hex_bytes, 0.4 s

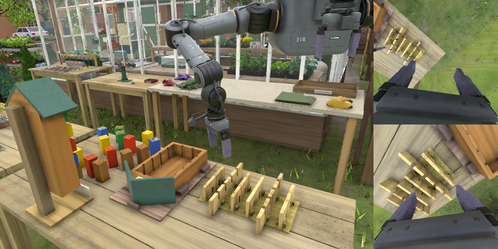R 104 456 867, 11 99 1, -39 3 92, 94. L 486 130 883, 0 100 0, 100 0 -4, 94. Base. Camera 657, -2 38 93, 100 5 0

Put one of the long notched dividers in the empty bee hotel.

75971288179C89B375000800800800800800800000800800800
